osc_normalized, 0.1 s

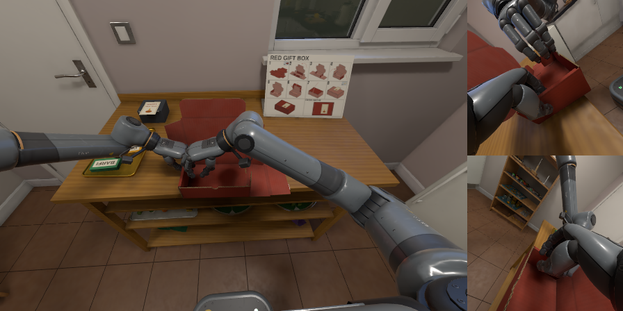R 467 84 969, -1 27 -96, 4 96 26, 16, tips 17 31 124, 25 59 124, 6 67 126, -14 63 121. L 545 143 900, -2 -21 -98, 6 98 -21, 8, tips 17 -33 124, 24 -58 125, 6 -58 125, -14 -58 121. Base. Head -4 47. Camera 129 -5 1405, 68 -5 -73, -7 -100 0

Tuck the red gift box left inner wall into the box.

[-0.006, -0.140, 0.025, 0.015, -0.004, -0.020, 0.67, 0.000, 0.000, 0.000, 0.000, 0.000, 0.000, 0.000, -0.007, -0.004, 0.000, 0.000, 0.000, 0.000, 0.000, 0.000, 0.000, 0.000, 0.000, 1.00, 0.006, -0.033, -0.013, -0.001, 0.012, -0.007, 0.000, 0.000, 0.000, 0.000, 0.000, 0.000, 0.000, 0.000, 0.000, 0.000, 0.000]
